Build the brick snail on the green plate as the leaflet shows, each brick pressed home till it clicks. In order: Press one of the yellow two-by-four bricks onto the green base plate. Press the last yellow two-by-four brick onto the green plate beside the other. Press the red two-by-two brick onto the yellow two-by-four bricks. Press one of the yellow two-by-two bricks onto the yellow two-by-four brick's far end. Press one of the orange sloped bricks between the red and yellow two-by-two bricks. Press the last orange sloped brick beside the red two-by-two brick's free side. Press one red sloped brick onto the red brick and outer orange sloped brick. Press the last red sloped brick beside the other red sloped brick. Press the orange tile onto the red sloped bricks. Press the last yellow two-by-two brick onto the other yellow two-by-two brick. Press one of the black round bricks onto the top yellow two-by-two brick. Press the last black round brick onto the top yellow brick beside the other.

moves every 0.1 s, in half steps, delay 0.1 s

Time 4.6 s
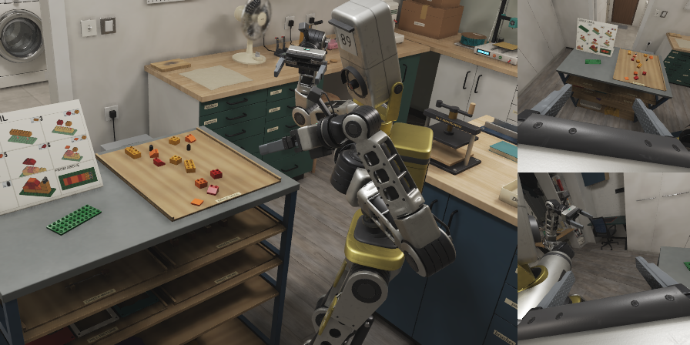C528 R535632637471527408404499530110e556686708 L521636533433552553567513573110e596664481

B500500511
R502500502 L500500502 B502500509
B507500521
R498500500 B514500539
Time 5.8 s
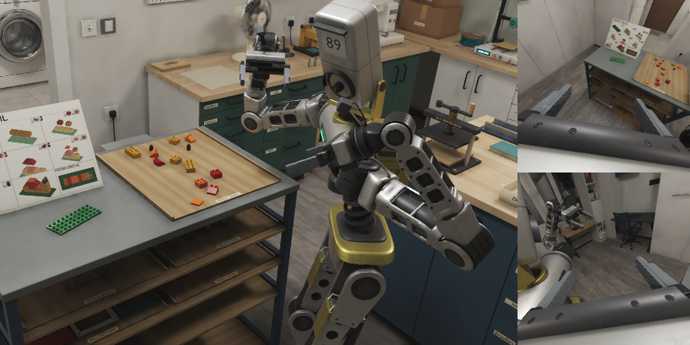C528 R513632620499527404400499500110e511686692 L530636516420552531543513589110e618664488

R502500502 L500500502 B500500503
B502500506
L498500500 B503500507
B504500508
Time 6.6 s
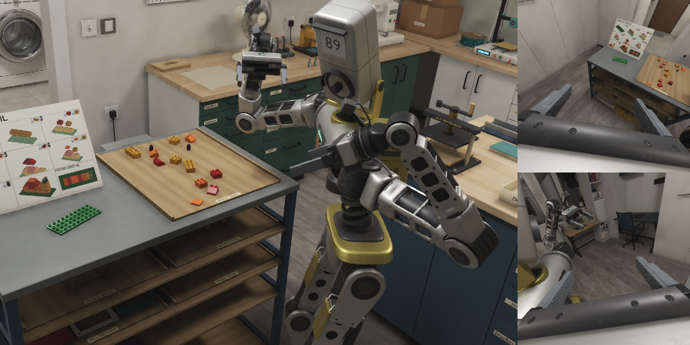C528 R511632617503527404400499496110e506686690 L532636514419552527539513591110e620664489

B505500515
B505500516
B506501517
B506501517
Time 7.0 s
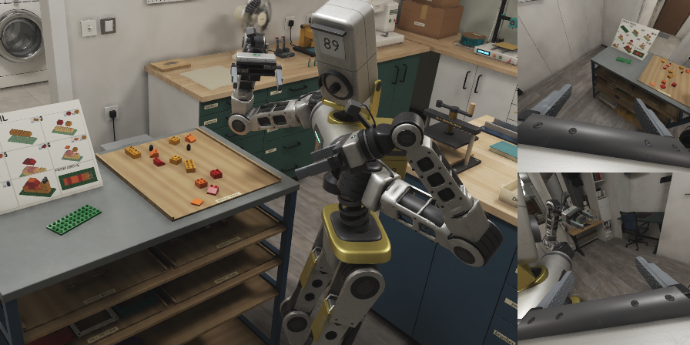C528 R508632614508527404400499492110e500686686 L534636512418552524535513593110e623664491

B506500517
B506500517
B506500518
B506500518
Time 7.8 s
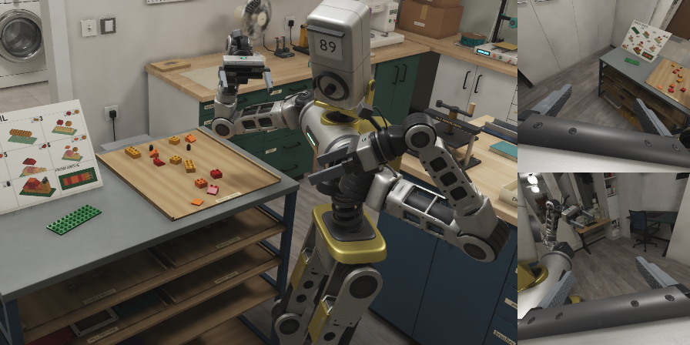C528 R502632606518527405402499481110e487686677 L538636506416552515525513596110e629664496

B505500514
B504500514
B504500512
B504500511
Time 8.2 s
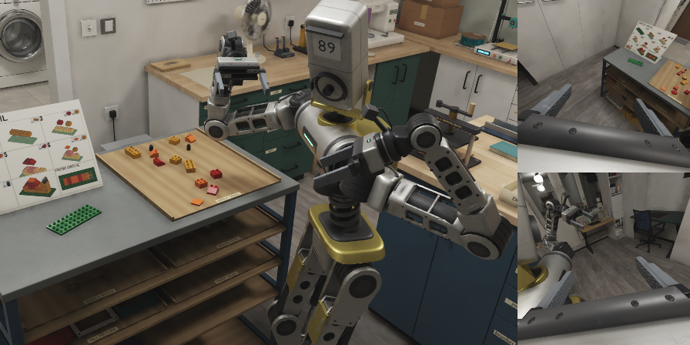C528 R500632602522527406403499477110e481686672 L540636505415552511521513597110e632664498

B503500509
B503500508
B502500506
B502500504
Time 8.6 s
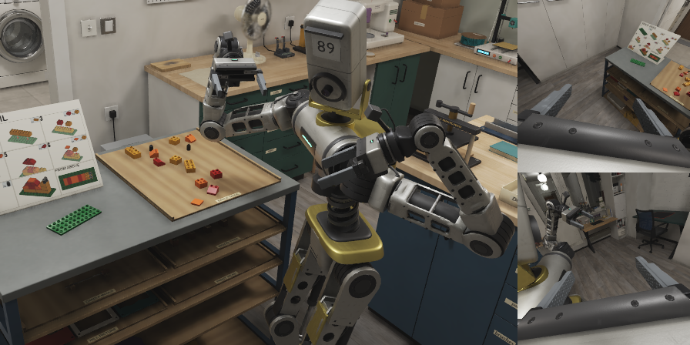C528 R498631600524527407403499475110e478686669 L541636503415552509518513597110e633664499

B501500503
hold
hold
hold
B500500501
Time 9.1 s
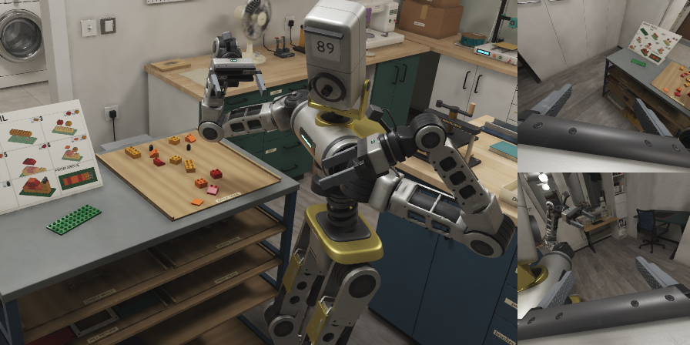C528 R498631599525527407403499474110e477686668 L541636503415552508517513598110e634664500

B501500502
B501500503
B501500504
B501500504
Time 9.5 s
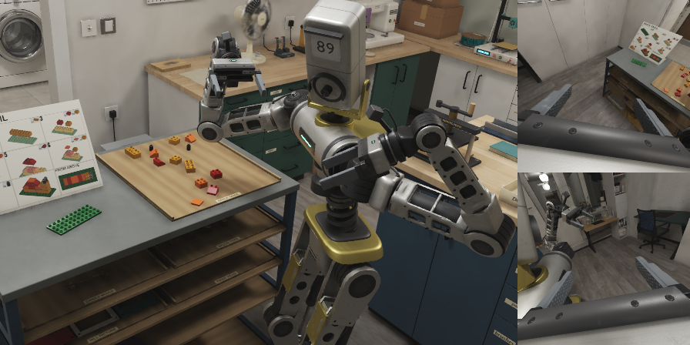C528 R498632599525527407404499473110e476686668 L542636503415552508517513598110e634664500

B502500504
B502500505
B502500506
B502500506
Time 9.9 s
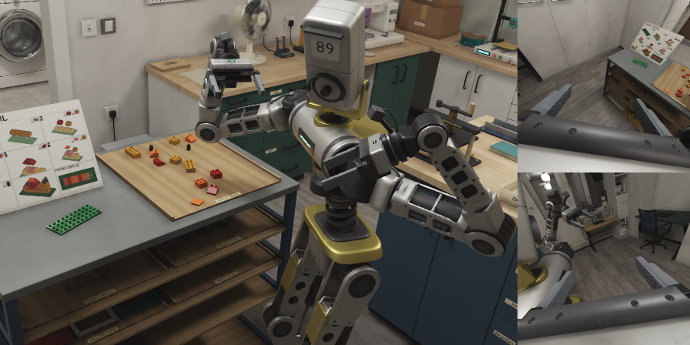C528 R497632597527527408404499472110e474686666 L542636502415552507515513598110e635664501

B502500506
B502500506
B502500507
B503500508
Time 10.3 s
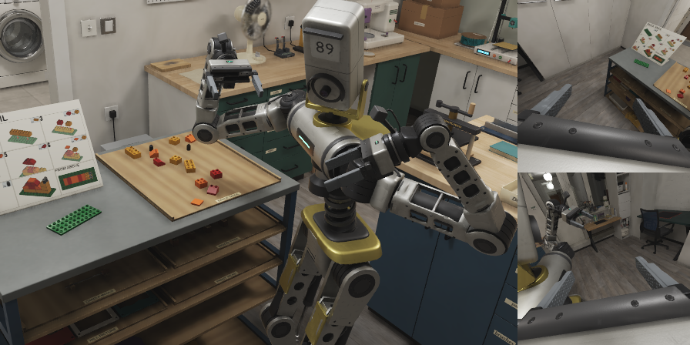C528 R496632596528527408405499470110e472686664 L543636502415552505514513598110e636664502

B503500508
B503500508
B503500508
B503500509
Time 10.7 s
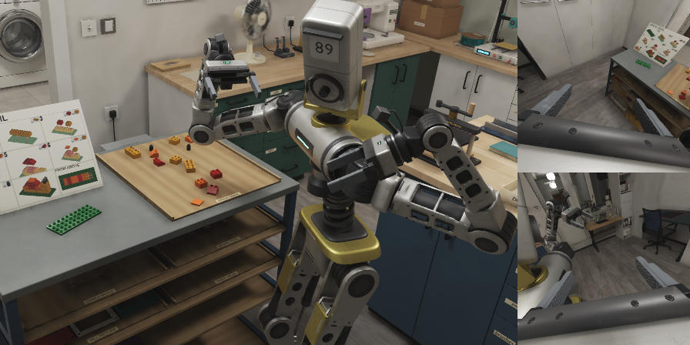C528 R495632594531527409405499468110e470686662 L545636501415552503511513599110e637664503

B503500509
B503500509
B503500509
B503500509
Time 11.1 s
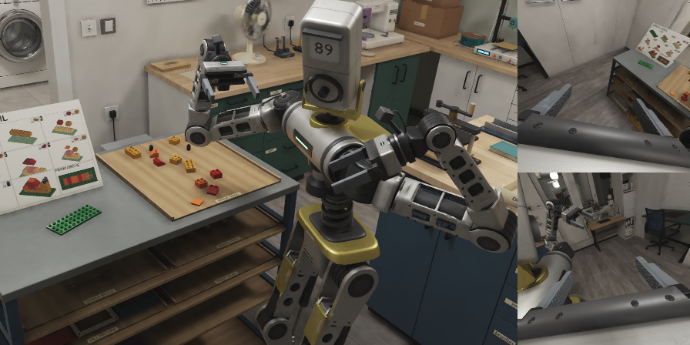C528 R494632591533527410406499465110e467686659 L546636500415552501509513599110e638664504

B503500509
B503500509
B503500509
B503500508
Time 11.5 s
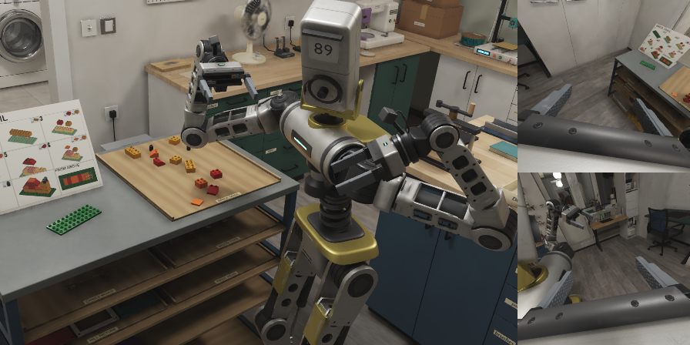C528 R493632589536527411407499463110e464686655 L547636499415552498506513599110e639664506

B503500508
B503500508
B503500509
B503500508
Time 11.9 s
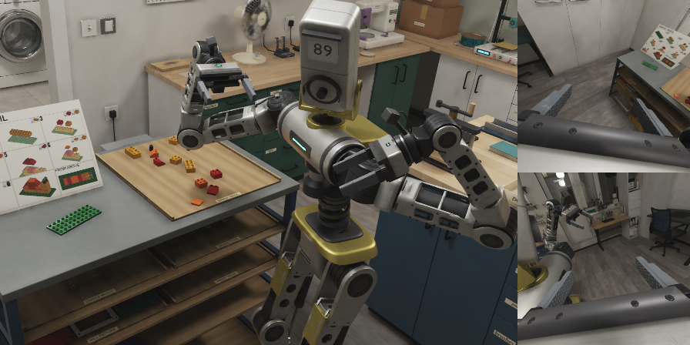C528 R492632587538527412408499461110e461686652 L549636498415552496503513599110e640664507

B503500508
B502500507
B502500507
B502500506
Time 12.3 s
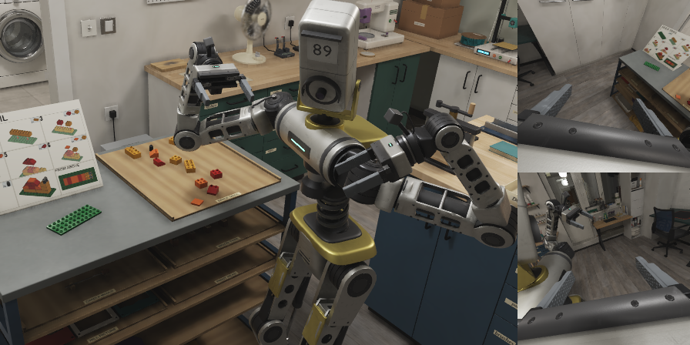C528 R491632585540527412409499458110e459686649 L550636497415552494501513599110e641664509

B502500506
B502500505
B502500505
B502500505
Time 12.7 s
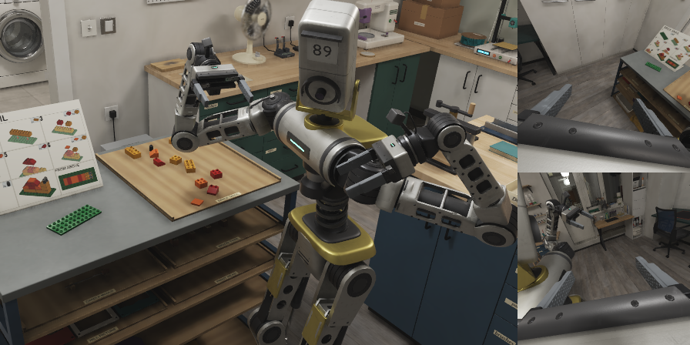C528 R491632583541527413410499457110e457686647 L551636496415552493499513599110e642664510

B501500504
B501500503
B501500503
hold
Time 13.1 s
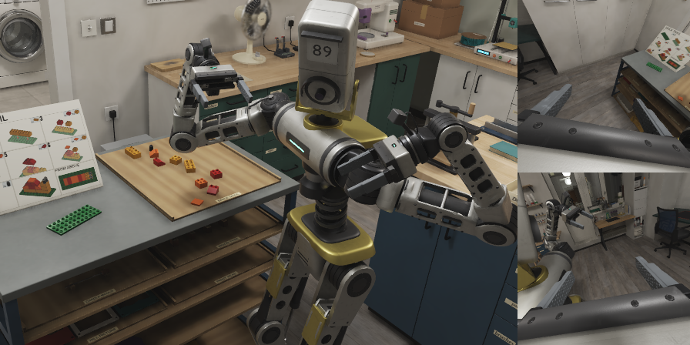C528 R490631582542527414410499456110e456686646 L552636496415552492498513599110e643664511

B500500501
hold
B501500502
B503500507
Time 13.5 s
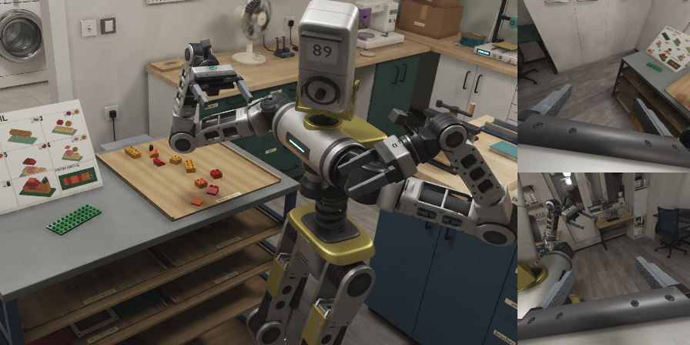C528 R490631582543527414410499455110e456686645 L552636496415552491498513599110e643664511

B504500513
B504500513
hold
hold
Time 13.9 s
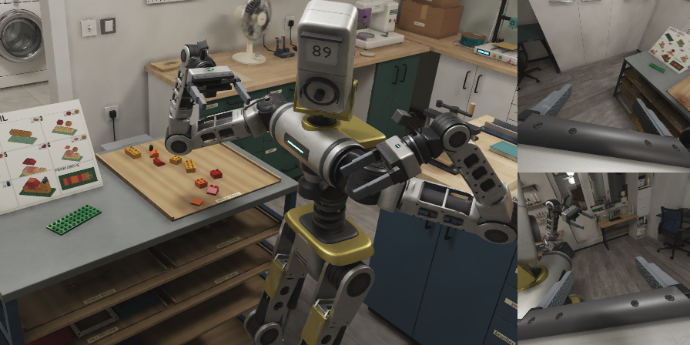C528 R489632579545527415412499453110e453686641 L554636495415552489495513599110e644664513

hold
hold
hold
R493510510502504500500
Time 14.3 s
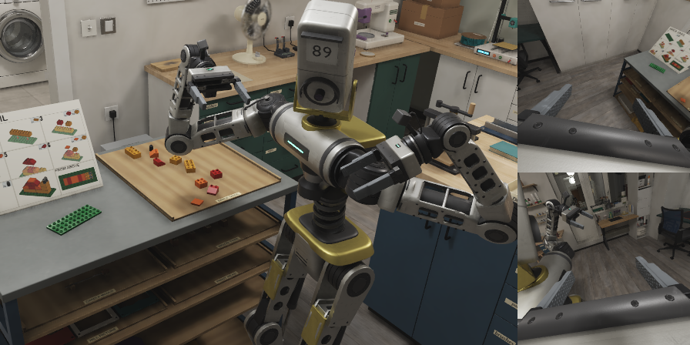C528 R489632579545527415412499453110e453686641 L553636495415552489495513599110e644664513

R488522525506512502500
R477538544510520505500
R469552562514526507496
R465562570516530505500
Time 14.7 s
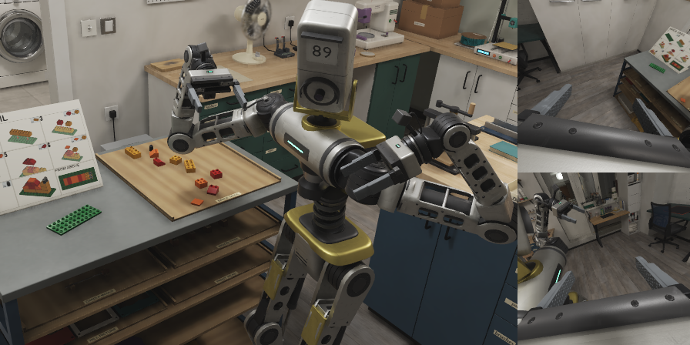C528 R486637586535533412407499463107e455688648 L553636495415552489495513599110e644664513

R462564573518532503500
R460564575518534503500e555532590
R462564575518534503497e573526602
R462564575520532501500e581524598
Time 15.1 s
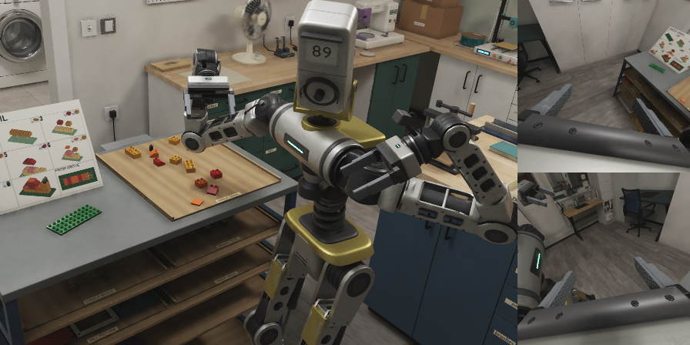C528 R478651602512544411401499486103e464696667 L553636495415552489495513599110e644664513

R462564575520532501500e584526579
R464564576518532499500e586528561
R464564578518534499496e589528549
R466564582518534497500e589524541
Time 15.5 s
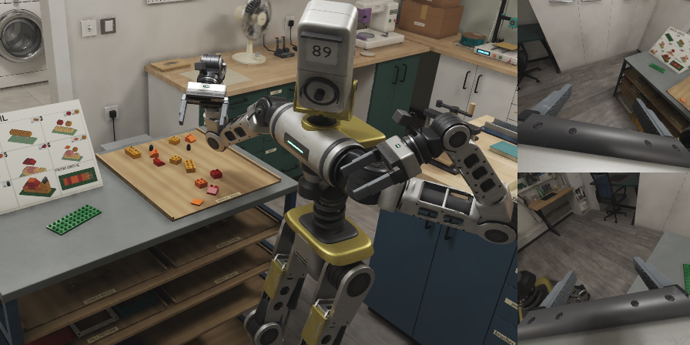C528 R470665618491556417401500510099e482702684 L553636495415552489495513599110e644664513

R470566582518534495500e593518537
R472566582519532493500e598512533
R474564582519532493497e600504530
R476564582517534493500e602496528
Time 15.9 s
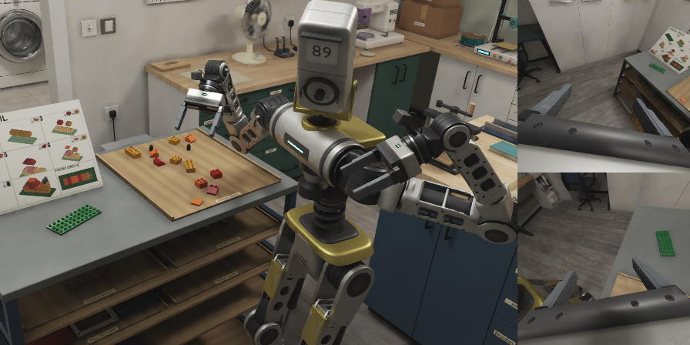C528 R463679636474566430406500534096e503706692 L553636495415552489495513599110e644663513

R478564583517534493500e604486526
R482564585517534491500e601474524
R483562587517534489496e595466521
R485562587515534489500e573476510
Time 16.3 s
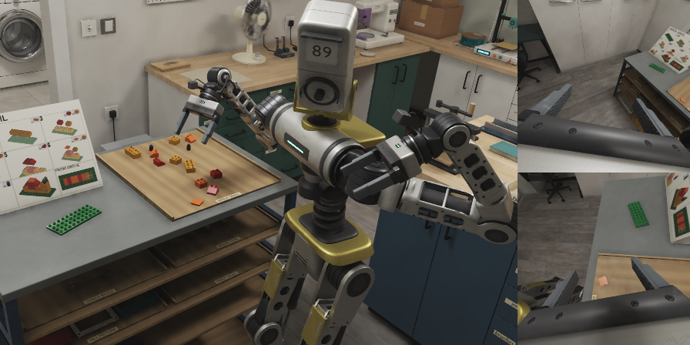C528 R459692654463576446418500557092e525704697 L553636495415552489495513599110e644663513

R488562585515532489500e552492496
R490564585513532487500e539500493
R492564586511534487497
R494562586511534487500
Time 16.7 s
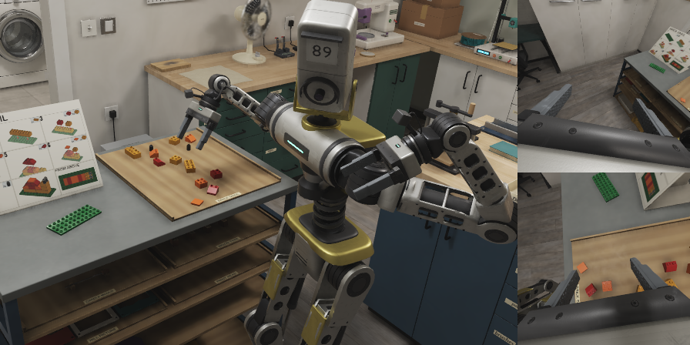C528 R456706673459584464434500575089e537701697 L553636495415552489495513599110e644664513

R494560586511532487500
R494562584511532485500
R494562584509534485496
R494562580507534484500
